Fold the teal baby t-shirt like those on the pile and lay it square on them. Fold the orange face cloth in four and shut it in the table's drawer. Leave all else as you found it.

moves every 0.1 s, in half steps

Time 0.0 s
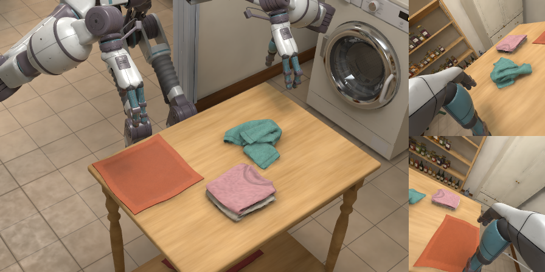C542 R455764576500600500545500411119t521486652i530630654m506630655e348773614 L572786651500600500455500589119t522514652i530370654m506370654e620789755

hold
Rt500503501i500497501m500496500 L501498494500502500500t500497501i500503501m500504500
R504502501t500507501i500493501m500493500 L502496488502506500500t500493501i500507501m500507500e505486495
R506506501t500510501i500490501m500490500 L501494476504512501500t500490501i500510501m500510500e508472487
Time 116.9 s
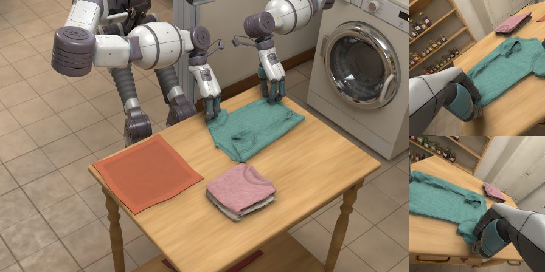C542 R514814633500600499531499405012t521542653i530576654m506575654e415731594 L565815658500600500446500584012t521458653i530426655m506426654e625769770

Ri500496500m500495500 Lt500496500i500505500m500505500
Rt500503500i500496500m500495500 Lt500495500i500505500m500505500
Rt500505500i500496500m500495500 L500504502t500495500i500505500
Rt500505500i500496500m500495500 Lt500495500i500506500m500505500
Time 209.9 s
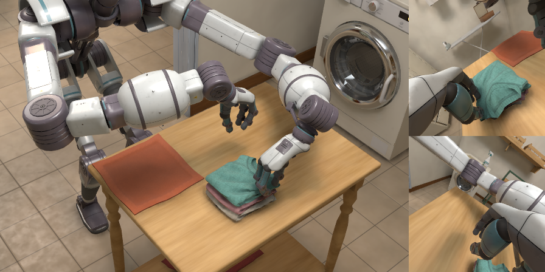C542 R533784583500600500579500561022t521537653i530579655m506580654e407749536 L556802537496600497579505561022t521463653i530421654m506421654e568776659

R501500508500504502500 L502472500
R500502512502504502500 L502464502
R500502514502504500500 L505458505500500498500
R502502516500504500500 L509456507501502496500
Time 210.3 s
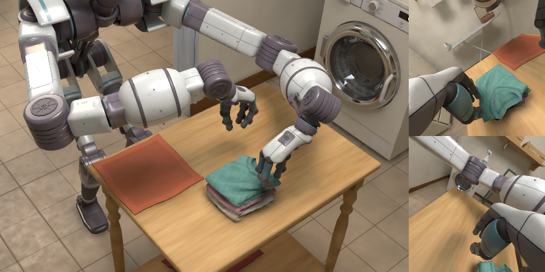C542 R533784585499600501581500559022t521537653i530579655m506580654e408749536 L557795538497600497579505561022t521463653i530421654m506421654e569772659

R503502519 L514456514503504496500
R505502519500502500500e502490500 L521458521502504498500
R505502519500504498500e502492500 L530462531502504498500
R505502519 L533468535503506496500
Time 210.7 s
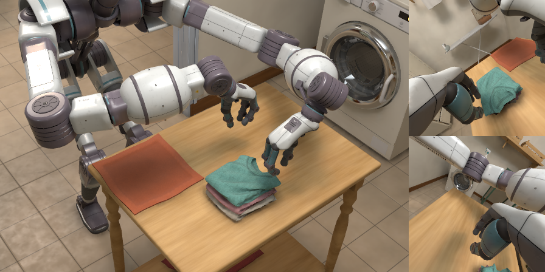C542 R534785589500600500582500557022t521537653i530579655m506580654e409747537 L562786543499600498581502559022t521463653i530421654m506421654e570767660

R506504517500502500500 L533472535
R506504513 L530478533502504498500e511480520
R505502509 L525488526
R503502507 L518492519502502498500
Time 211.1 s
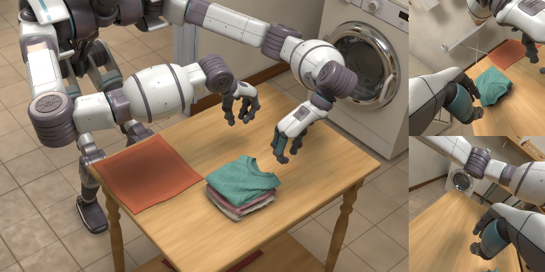C542 R535785592500600500583500557022t521537653i530579655m506580654e410747537 L568782549500600499582500557022t521463653i530421654m506421654e572764664

L507498509
hold
hold
hold
hold
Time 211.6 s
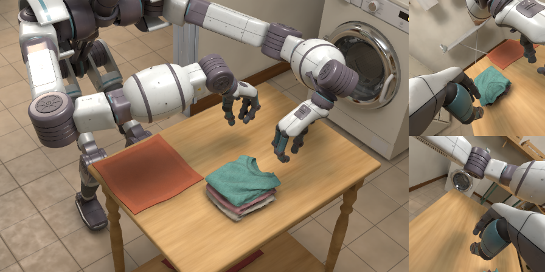C542 R535786592500600500583500557022t521537653i530579655m506580654e410747537 L568782550500600500583500556022t521463653i530421654m506421654e573764664

B496497501
B488491503
R498498502 B480484505
B472478506
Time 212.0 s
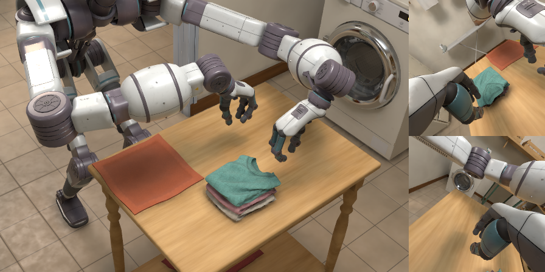C542 R532786594499600501582500557022t521537653i530579655m506580654e407747539 L565783552500600500582500557022t521463653i530421654m506421654e568764667

B465472507
B460468508
B457466509
B455465510
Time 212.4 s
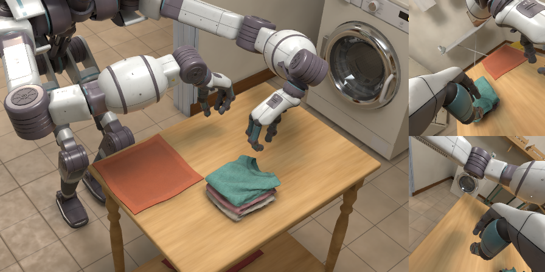C542 R514786604500600500581500559022t521537653i530579655m506580654e391747545 L548782562500600500581500559022t521463653i530421654m506421654e549764677

B455464510
B456465510
B459468509
B464471508
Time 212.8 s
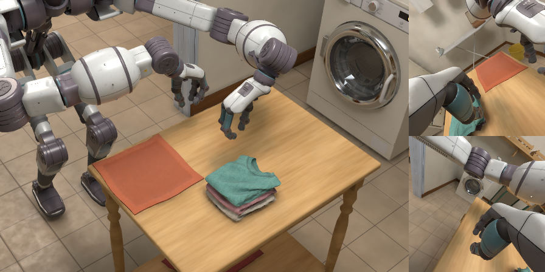C542 R493785614500600500579500561022t521537653i530579655m506580654e373747552 L529782574501600500579500561022t521463653i530421654m506421654e527764688

B470476506
B477482505
B485489503
B494495502
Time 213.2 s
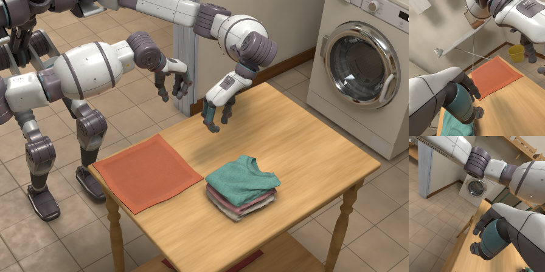C542 R482785620500600500578500562022t521537653i530579655m506580654e362747556 L518781580501600500578499562022t521463653i530421654m506421654e515764694

hold
hold
hold
hold
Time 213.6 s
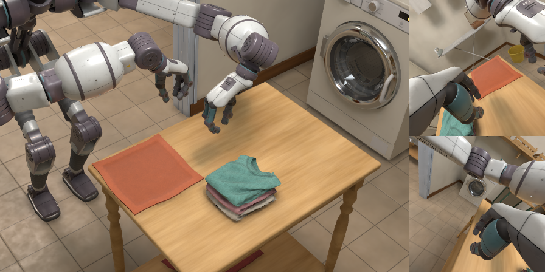C542 R483786619500600500578500563022t521537653i530579655m506580654e363747556 L519782580500600500578500562022t521463653i530421654m506421654e514764694

hold
hold
hold
R497502493t500499500i500501500 L495504493t500502500i500498500m500498500
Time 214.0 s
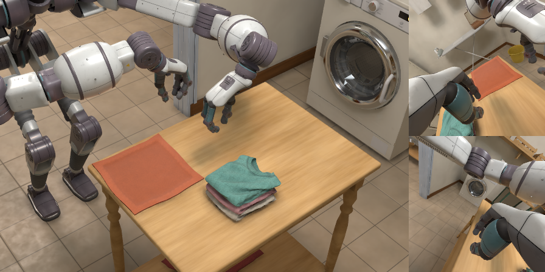C542 R482786620500600500578500563022t521537653i530579655m506580654e362747556 L518782580501600500578500562022t521463653i530421654m506421654e514763694

R492504487t500496500i500504500m500504500 L486506486500500502500t500504500i500496500m500496500
R485508478 L475510474498500502500
R482514471500500502500 L471516465497500504500
R479520465498500502500 L468524459497500504500
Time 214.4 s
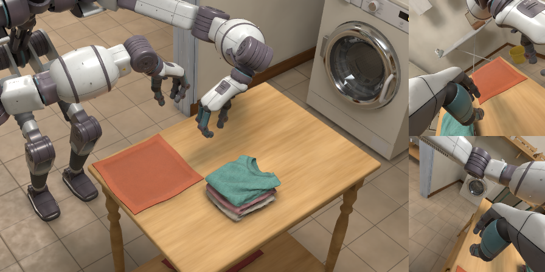C542 R480787616499600500578500563029t521533653i530583655m506583654e359749554 L514784575499600499578502562029t521467653i530417654m506417654e513765691

R477526462498502502500 L466532457497500504500
R477530464e467508489 L466536459495500503500
R479532467498500502500e473508492 L469538461495502505500
R482532471498500502500 L475542466
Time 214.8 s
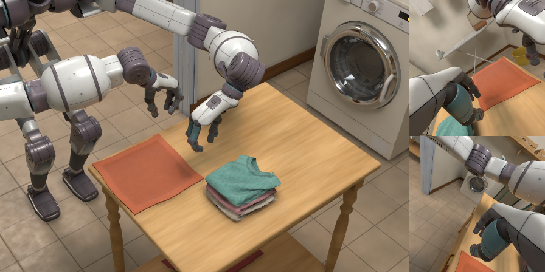C542 R475793608498600499578502562030t521533653i530583655m506584654e352751552 L507791566496600496578506562030t521467653i530417654m506417654e510770685

R485536476 L478546471497500504500
R487540478500500502500 L482550473e490522488
R488544482 L485554476e492520489
R492544485 L491552480e491520491
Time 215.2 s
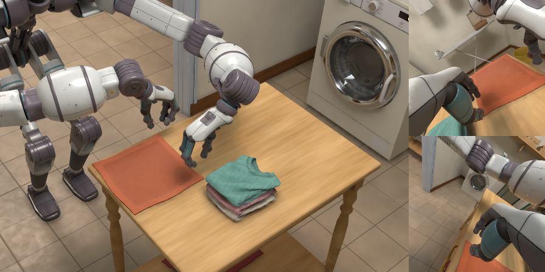C542 R472802603497600498579503562030t521533653i530583655m506584654e348756551 L503801560494600496578508562030t521467653i530417654m506417654e507774682

R494540489 L492548485
R497528493 L495534489
R498520498 L499526496
R500510498 L500512500
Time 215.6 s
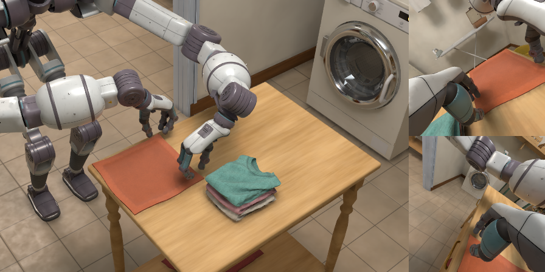C542 R471808601497600498579503562030t521533653i530583655m506584654e347760551 L501809558494600495578508562030t521467653i530417654m506417654e505778680

R500504500
L500498500
hold
R500500500
R500506498 L500506500
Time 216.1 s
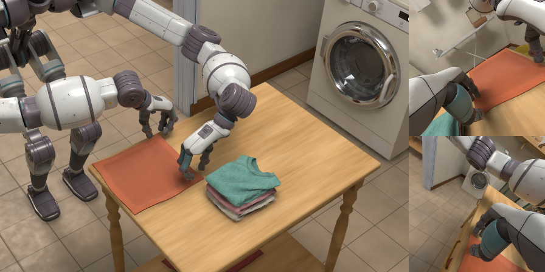C542 R471809601497600498579503562030t521533653i530583655m506584654e347760551 L501810558494600495578508562030t521467653i530417654m506417654e505778680

R500512498 L500512498
R501516496 L498516498
R501514496e498498500 L498516498
R500508498498502500500e498494500
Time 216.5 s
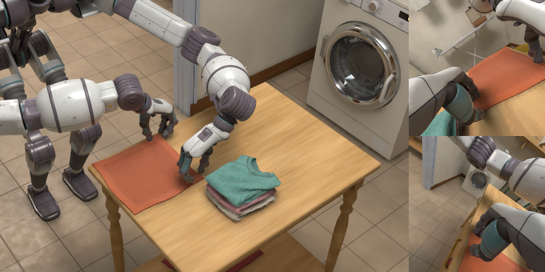C542 R471812601497600498579503562030t521533653i530583655m506584654e347761551 L501813558494600495578508562030t521467653i530417654m506417654e505780680

R500502500
R498502502500500500500
hold
hold
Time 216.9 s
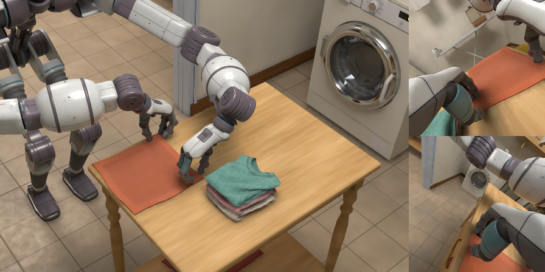C542 R471812601497600498579504561030t521533653i530583655m506584654e346761551 L501813558494600495578508562030t521467653i530417654m506417654e505780680

hold
R500502500 L500502500
R500504500 L500506500
R500506500 L500508500
